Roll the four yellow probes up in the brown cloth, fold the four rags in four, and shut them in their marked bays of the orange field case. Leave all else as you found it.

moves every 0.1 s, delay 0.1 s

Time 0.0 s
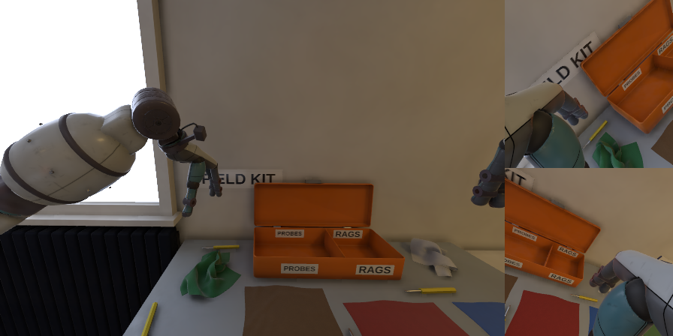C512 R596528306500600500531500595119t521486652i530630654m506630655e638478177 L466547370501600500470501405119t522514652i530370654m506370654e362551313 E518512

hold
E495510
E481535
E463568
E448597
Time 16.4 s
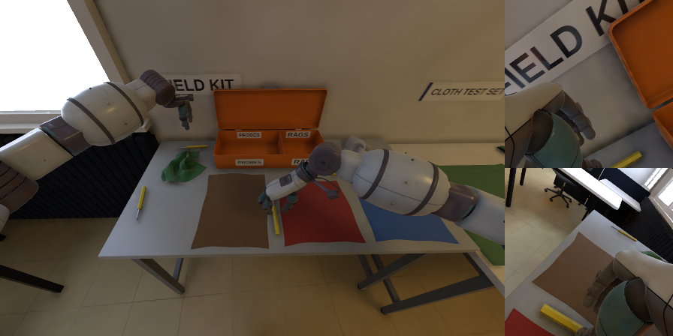C545 R521640337501600500400501496030t521533653i530583654m506584655e642583282 L424611435499599510509510401032t522468653i529416655m506416654e369568303 E500545

R499514499t501508498i500495499m500497499
R499513499t500501500i500498500m500499500
R499510499t500504499i500496499m500498499
R499508499t499497501i500501500m500500501
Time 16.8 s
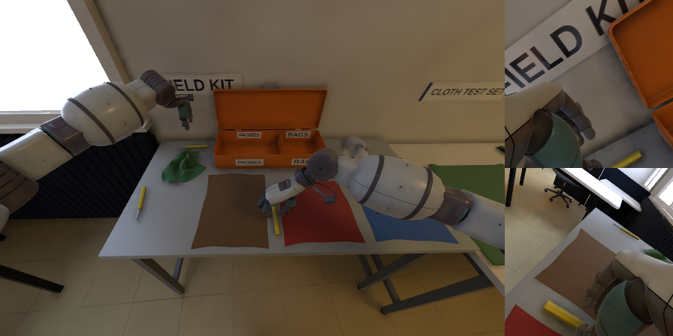C545 R520645337500600500400500496022t522538652i529580654m506581654e641585281 L424611435499599510509510401032t522468653i529416655m506416654e369568303 E500545

R499506499
hold
hold
Rt500499500m500500499
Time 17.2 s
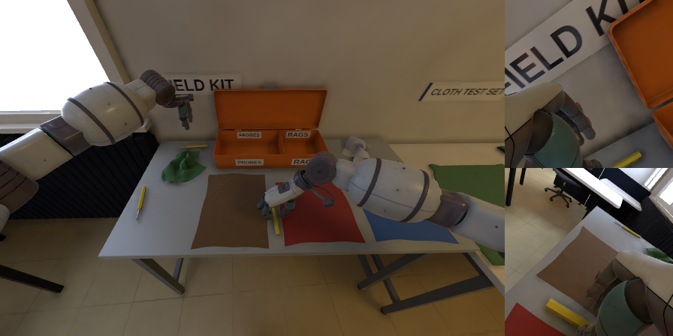C545 R520647337500600500400500496025t521535653i530581654m506581654e641586280 L424611435499599510509510401032t522468653i529416655m506416654e369568303 E500545

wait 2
R500501500
R500502500
R500503500
R500503500
R500503500
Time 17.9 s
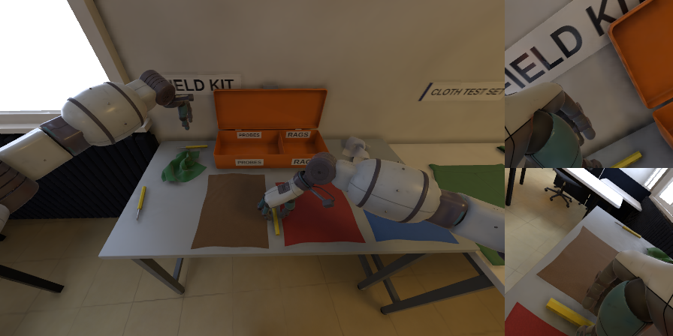C545 R520648337500600500400500496026t521535653i530581654m506581654e641587280 L424611435499599510509510401032t522468653i529416655m506416654e369568303 E500545

R500503500
R500503500
R500503500
R500503500
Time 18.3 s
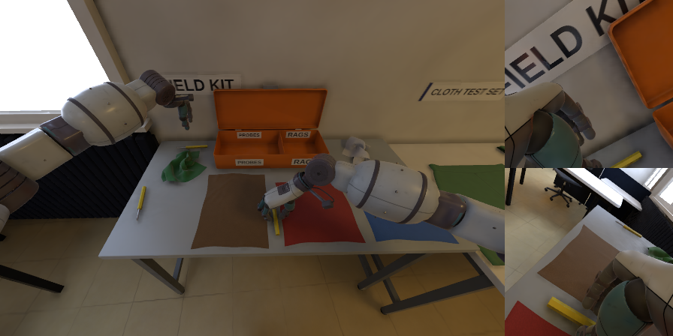C545 R520649336500600500400500496026t521535653i530581654m506581654e641587280 L424611435499599510509510401032t522468653i529416655m506416654e369568303 E500545

R500503500
R500503500
R500502500
R500502500
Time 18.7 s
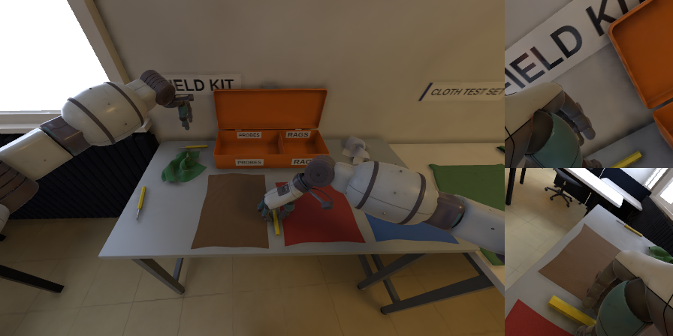C545 R520650336500600500400500496026t521535653i530581654m506581654e641588280 L424611435499599510509510401032t522468653i529416655m506416654e369568303 E500545

R500503500
R500500500
hold
hold
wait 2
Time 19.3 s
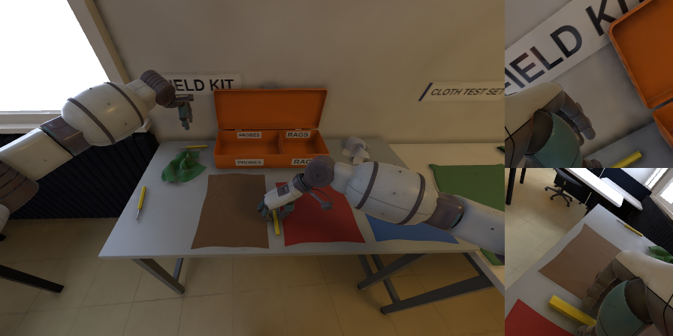C545 R520651336500600500400500496026t521535653i530581654m506581654e640588280 L424611435499599510509510401032t522468653i529416655m506416654e369568303 E500545

hold
Ri500501500
Rt500503500i500498500m500497500
Rt500505500i500497500m500496500
Rm500496500
Rt500504500i500497500m500496500
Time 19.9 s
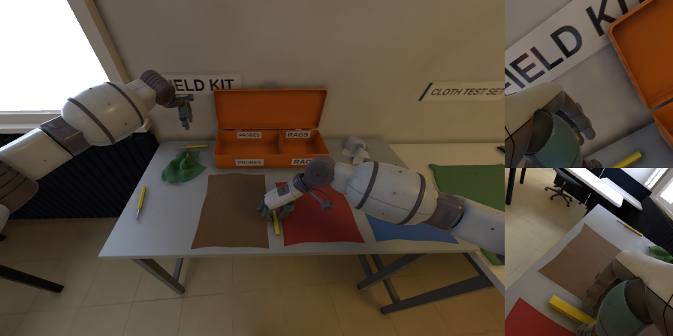C545 R520651337500600500400500496020t521538653i530579654m506578654e641588280 L424611435499599510509510401032t522468653i529416655m506416654e369568303 E500545

Ri500497500
Rt500502500i500497500
Rt500503499i500499500
Rt501507498i500497499m500498499
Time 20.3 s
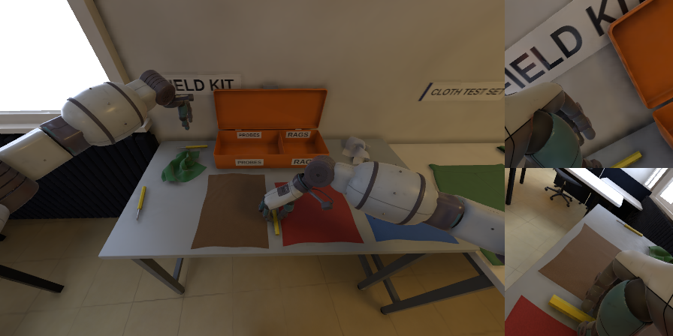C545 R520651337500600500400500496014t521541653i529576654m506575654e641588280 L424611435499599510509510401032t522468653i529416655m506416654e369568303 E500545

Rt501510497i500495498m500497499
Rt501508498i500496499
Rt500502500i500499500m500499500
hold
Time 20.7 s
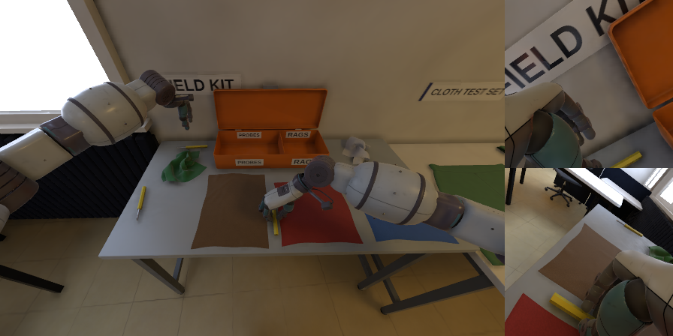C545 R520651337500600500400500496009t522545652i529574654m506574654e641588280 L424611435499599510509510401032t522468653i529416655m506416654e369568303 E500545

hold
Rm500498500
R500499500t500503499
R500498500
R500496500i500498500
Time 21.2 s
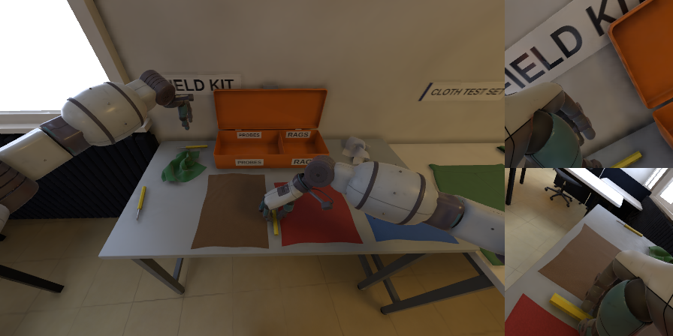C545 R520650336500600500400500496009t522544652i529574654m506574654e641588280 L424611435499599510509510401032t522468653i529416655m506416654e369568303 E500545

R500494500
R500492500
R500490500t500502500m500499500
R500490501t500503499i500498499m500498499
